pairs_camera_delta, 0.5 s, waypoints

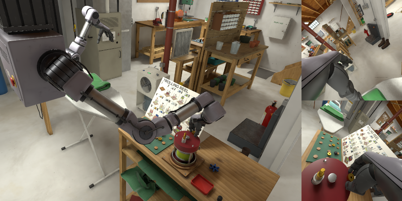R 224 165 1026, -6 86 50, -21 -50 84, 24, tips 15 28 124, 22 67 125, 5 67 125, -11 40 66, -27 37 59. L -336 -438 1459, -7 86 51, -73 30 -61, 96, tips 15 12 123, 26 -105 124, 5 -106 125, -16 -106 122, -40 -102 103. Base. Camera 805, 7 -86 -51

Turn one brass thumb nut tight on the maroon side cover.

R: position x=-1 y=-1 z=+0 rotation rx=-0.2 ry=+3.6 rz=+2.6 grip=-23 thumb thumb_x=+1 thumb_y=+12 thumb_z=-3 index index_x=+0 index_y=-6 index_z=-1 middle middle_x=+0 middle_y=-6 middle_z=-1 ring ring_x=+0 ring_y=+0 ring_z=-3 little little_x=+0 little_y=+0 little_z=-3 | L: position x=+0 y=+0 z=+0 rotation rx=-0.1 ry=+0.0 rz=+0.0 thumb thumb_x=+0 thumb_y=+0 thumb_z=+0 | base forward=+0 left=+0 turn_left=+0.0
